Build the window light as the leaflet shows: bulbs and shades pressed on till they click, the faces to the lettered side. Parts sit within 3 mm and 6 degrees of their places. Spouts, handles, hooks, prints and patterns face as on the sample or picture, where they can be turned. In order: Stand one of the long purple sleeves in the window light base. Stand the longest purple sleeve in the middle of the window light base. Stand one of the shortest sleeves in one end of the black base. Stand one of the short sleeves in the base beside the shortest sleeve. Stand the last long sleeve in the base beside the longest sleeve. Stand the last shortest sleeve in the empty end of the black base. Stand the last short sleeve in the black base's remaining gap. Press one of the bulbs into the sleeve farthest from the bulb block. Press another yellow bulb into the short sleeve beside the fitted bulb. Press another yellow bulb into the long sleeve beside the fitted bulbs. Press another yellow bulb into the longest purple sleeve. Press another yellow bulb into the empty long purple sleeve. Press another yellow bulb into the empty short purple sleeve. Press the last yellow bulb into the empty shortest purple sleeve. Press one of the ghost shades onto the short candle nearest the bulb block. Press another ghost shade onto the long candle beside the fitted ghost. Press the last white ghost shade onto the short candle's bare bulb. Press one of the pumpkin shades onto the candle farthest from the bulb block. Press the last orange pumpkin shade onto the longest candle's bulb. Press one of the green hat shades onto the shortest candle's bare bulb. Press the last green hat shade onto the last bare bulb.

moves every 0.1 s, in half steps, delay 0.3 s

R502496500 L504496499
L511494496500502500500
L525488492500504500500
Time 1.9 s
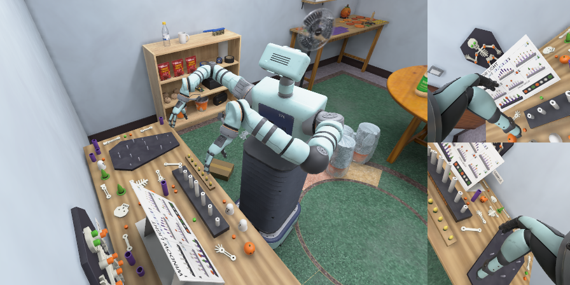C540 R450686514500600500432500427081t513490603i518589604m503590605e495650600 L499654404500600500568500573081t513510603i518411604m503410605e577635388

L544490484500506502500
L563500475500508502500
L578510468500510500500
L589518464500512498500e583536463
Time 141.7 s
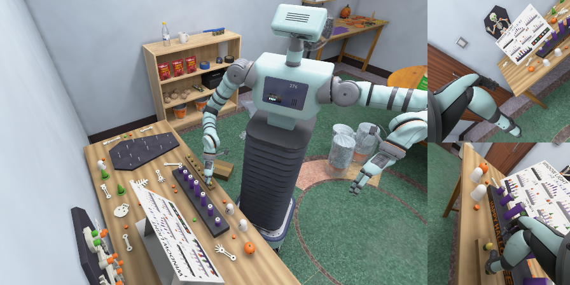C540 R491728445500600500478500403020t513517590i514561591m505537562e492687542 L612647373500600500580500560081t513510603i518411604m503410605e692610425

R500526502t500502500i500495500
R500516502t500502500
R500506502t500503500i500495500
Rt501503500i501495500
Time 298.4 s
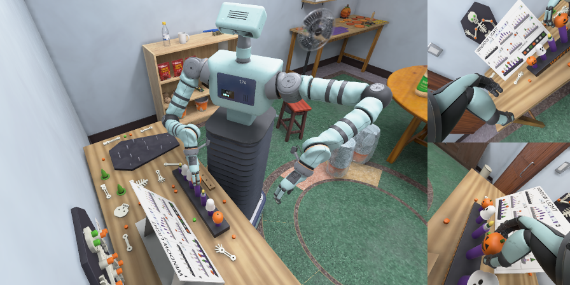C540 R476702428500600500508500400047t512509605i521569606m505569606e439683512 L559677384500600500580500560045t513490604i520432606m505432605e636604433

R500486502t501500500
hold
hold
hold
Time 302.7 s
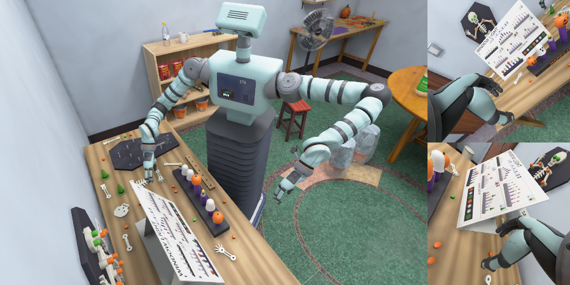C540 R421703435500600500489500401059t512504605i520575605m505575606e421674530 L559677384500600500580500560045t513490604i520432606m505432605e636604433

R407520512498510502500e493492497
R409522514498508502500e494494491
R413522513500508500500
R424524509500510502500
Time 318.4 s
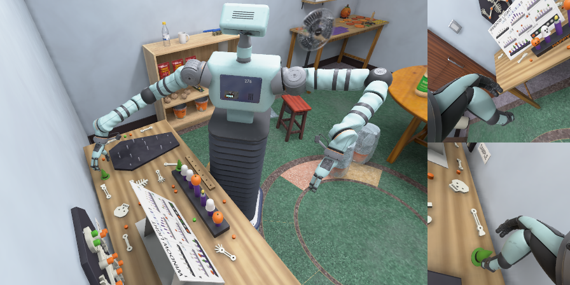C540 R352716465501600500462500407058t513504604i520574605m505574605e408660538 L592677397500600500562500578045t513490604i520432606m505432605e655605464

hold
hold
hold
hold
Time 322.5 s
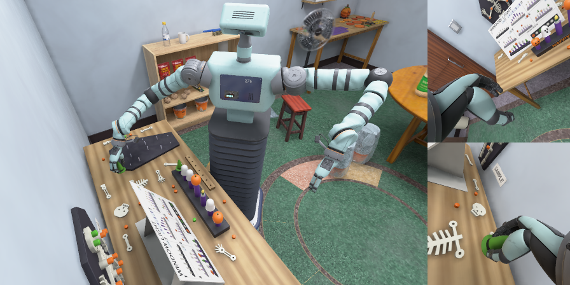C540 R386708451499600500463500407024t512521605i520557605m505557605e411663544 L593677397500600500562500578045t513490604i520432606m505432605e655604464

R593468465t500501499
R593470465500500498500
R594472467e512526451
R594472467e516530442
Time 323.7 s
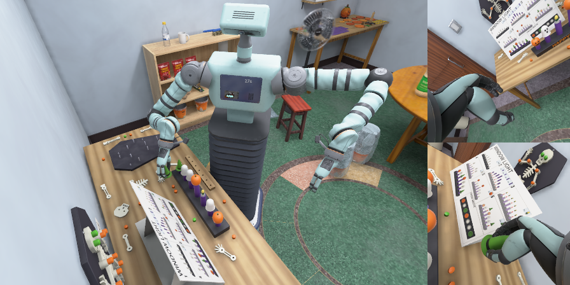C540 R449692428500600500463500407024t513520604i520557605m505556606e423677509 L593677397500600500562500578045t513490604i520432606m505432605e655605464

R596496467
R592506468
R577520474
R556532482
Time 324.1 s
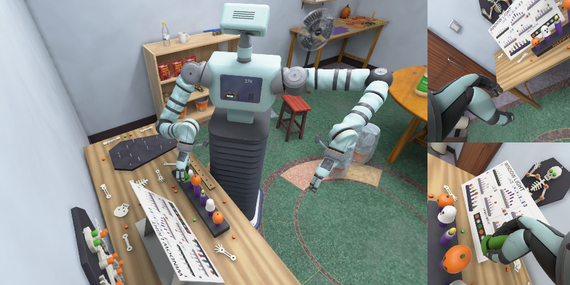C540 R470691420500600500463500407024t513520604i520557605m505556606e438681493 L593677397500600500562500578045t513490604i520432606m505432605e655605464

R529536491
R510532498
R500518502
hold
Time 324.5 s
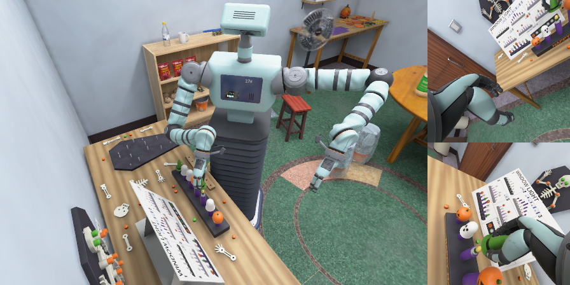C540 R484697415500600501463500407024t513520604i520557605m505556606e446682488 L593677397500600500562500578045t513490604i520432606m505432605e655604464

hold
hold
hold
hold
R497496505
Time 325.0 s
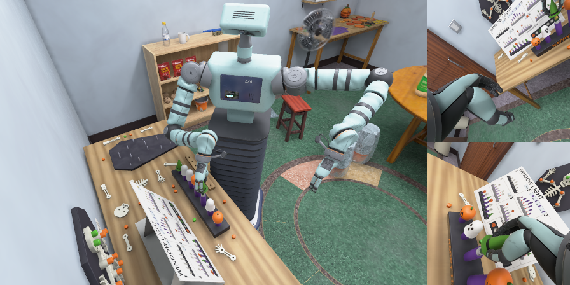C540 R484700414500600500463500407024t513520604i520557605m505556606e445682488 L593677397500600500562500578045t513490604i520432606m505432605e655604464

hold
R496498503
hold
hold
hold
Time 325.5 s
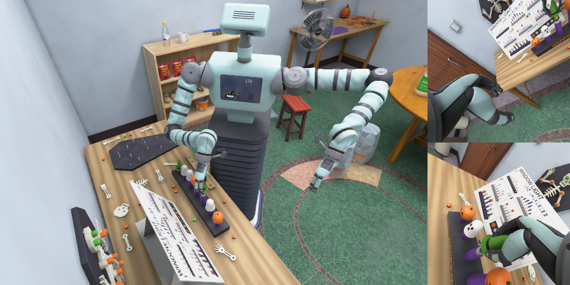C540 R483700415500600500463500407024t513520604i520557605m505556606e445682489 L593677397500600500562500578045t513490604i520432606m505432605e655604464

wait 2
R499510504
R499524506
R499532504e487498506
R498532502
R498528502
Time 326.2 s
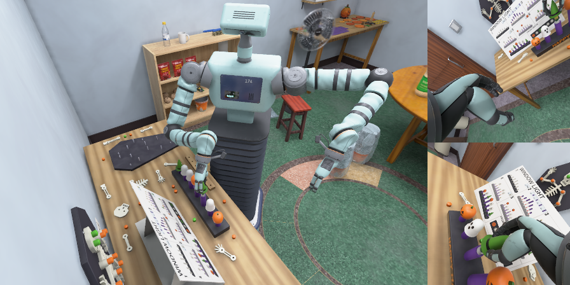C540 R484703415500600500463500407024t513520604i520557605m505556606e444683490 L593677397500600500562500578045t513490604i520432606m505432605e655604464

R498522502
R498520502
R499520504
R499520504i499500500
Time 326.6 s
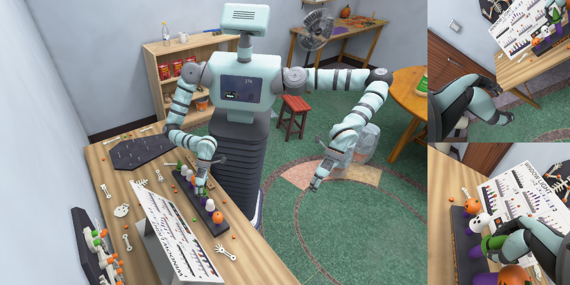C540 R483710415500600500463500407024t513520604i520557605m505556606e443683491 L593677397500600500562500578045t513490604i520432606m505432605e655605464

R499522506t500502500
R497528507t500506499i499498499m500498500
R497532505t501511498i500495499m500495499
R497532505502500500500t501518496i499491498m500491498
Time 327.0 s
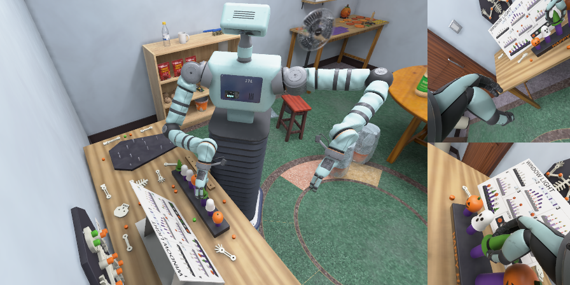C540 R484712415500600499463499407024t513520604i520557606m505557604e442683492 L593677398499600500562500578045t513490604i520432606m505432605e655605464

Rt502526491i499487496m499487496
Rt503529489i498485495m499485495
Rt502528490m499486496
Rt502525491i498487496m499487496
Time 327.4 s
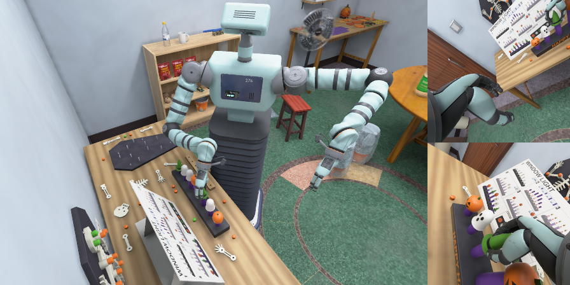C540 R484712415501600499464499407024t513521604i520557605m505557604e442683492 L593677398499600500562500578045t513490604i520432606m505432605e655605464

R496534503t502522493i499489497m500489497
R496538503t501516496i499492498m500491498
Rt501512497i500494498m500493499
Rt500509499i500495499m500495500
Rt500507499i500496499
Rt500512498i499494499m500493500
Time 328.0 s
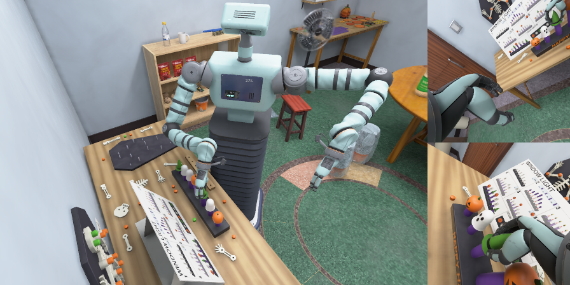C540 R484712415501600499464499407023t513521604i520557605m505557604e442683492 L593676398499600500562500578045t513490604i520432606m505432605e655605464

R497534505m500494499
R497522505t500505499i500499500m500498500
R499510504t500499500i500501500m500501500e498500500
R499506504t500498500i500502500m500502500
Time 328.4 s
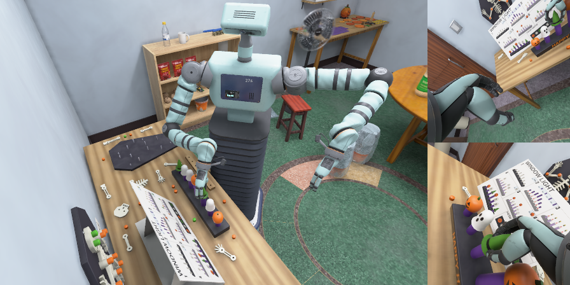C540 R483712415501600498464498407024t513520604i520556605m505556603e442683492 L593677398499600500562500578045t513490604i520432606m505432605e655605464

Rt500497500i500503500
R499502504t500497500i500503500m500504501
Rt500494500i500508501m500508501
R499500504t500488500i500515501m500516502
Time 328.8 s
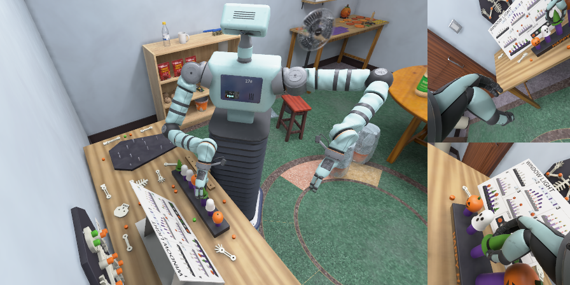C540 R483712415500600499464499407025t513519604i520557604m505556603e442683492 L593677397500600500562500578045t513490604i520432606m505432605e655605464

R498494502t500485500i500517500m500524501
R498478500t500483500i500518500m500521500
R500460500t500482499i500516499m500517500
R500442502i500511499
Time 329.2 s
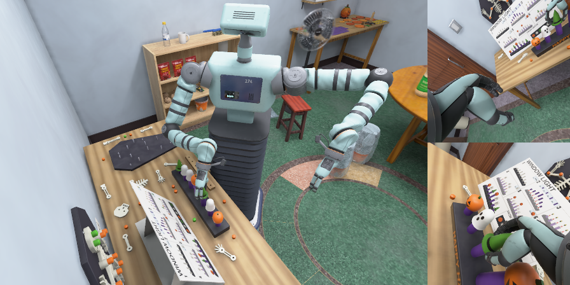C540 R483712416500600500463500407045t513511604i520569606m505568605e442683492 L593677397500600500562500578045t513490604i520432606m505432605e655605464

R494430499t500492499i500507499
R471430485e496482474
R448434471500500502500e478470469
R432440461
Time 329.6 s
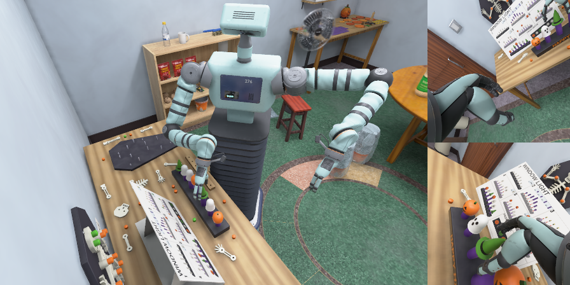C540 R483702415501600500463500407081t513491604i520587605m505589605e444683489 L593677397500600500562500578045t513490604i520432606m505432605e655604464

R426446460
R433452463
R444462469
R460484479
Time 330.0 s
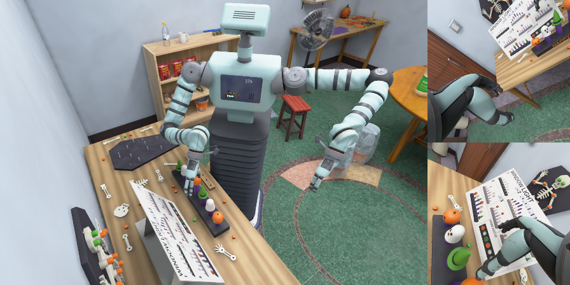C540 R472689408500600500464500407081t513489603i520589604m505589605e438675483 L593677397500600500562500578045t513490604i520432606m505432605e655605464

R476502488
R487504494
hold
hold
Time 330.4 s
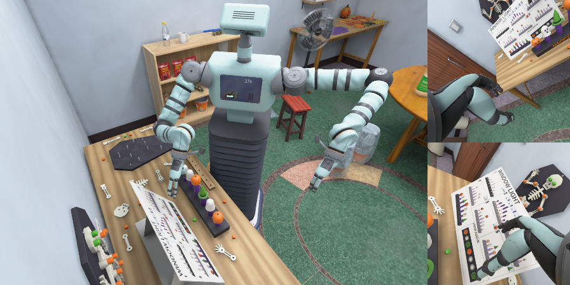C540 R461683402500600500464500407081t513489603i520589604m505589605e435671481 L593677397500600500562500578045t513490604i520432606m505432605e655604464

hold
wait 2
R501500504
hold
hold
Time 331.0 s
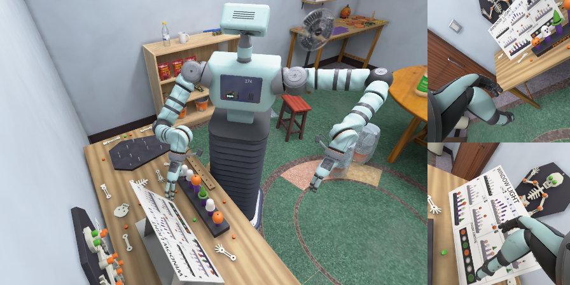C540 R460684401500600500464500407081t513489603i520589604m505589605e434671481 L593677397500600500562500578045t513490604i520432606m505432605e655604464

hold
hold
hold
hold
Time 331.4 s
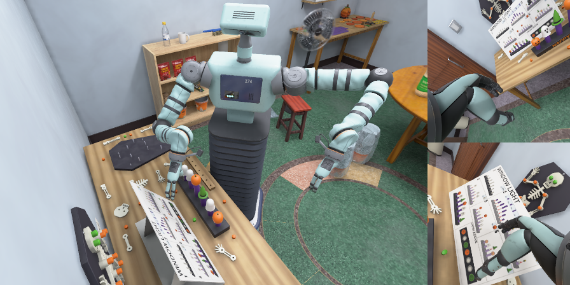C540 R460684401500600500464500407081t513489603i520589604m505589605e434671481 L593677397500600500562500578045t513490604i520432606m505432605e655604464

hold
hold
hold
hold
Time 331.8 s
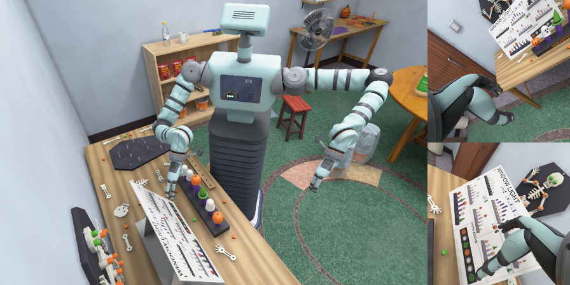C540 R460684401500600500464500407081t513489603i520589604m505589605e434671481 L593677397500600500562500578045t513490604i520432606m505432605e655604464

hold
hold
hold
hold
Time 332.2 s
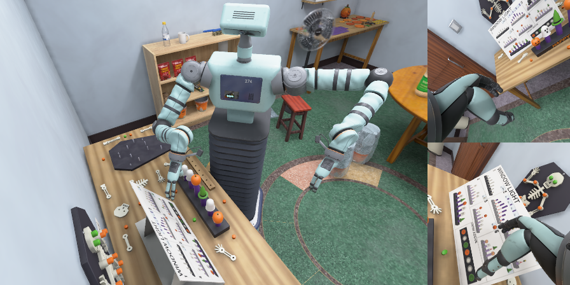C540 R460684401500600500464500407081t513489603i520589604m505589605e434671481 L593677397500600500562500578045t513490604i520432606m505432605e655604464

done
